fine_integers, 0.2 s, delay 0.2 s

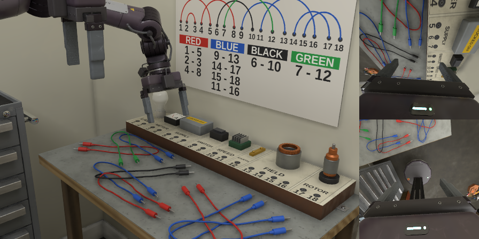R 303 -52 379, 0 0 -100, 0 -100 0, 110. L 643 263 134, 1 -36 -93, 100 5 0, 110. Base. Camera 106 -675 512, 49 80 -34, 85 -52 0
30349,-5210,37896,31407,-9,-27,11000,64286,26288,13421,19663,20686,-3697,11000,0,0,0

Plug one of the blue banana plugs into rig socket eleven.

30347,-5216,37896,31416,-11,-5,11000,64306,26233,12265,19658,20686,-3693,7000,0,0,0
